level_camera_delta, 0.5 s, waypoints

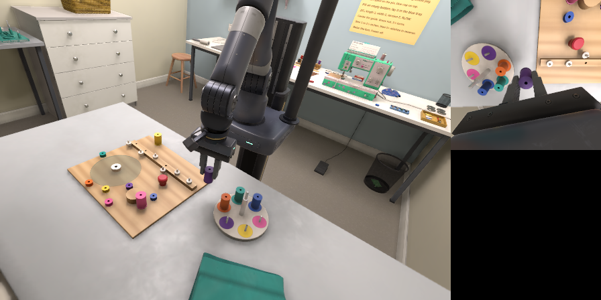R 15 436 490, 0 100 1, -93 -1 37, 27. Base. Camera 546, 8 58 81, 99 -14 0

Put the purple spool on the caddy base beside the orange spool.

R556513418500476500494 B500500500
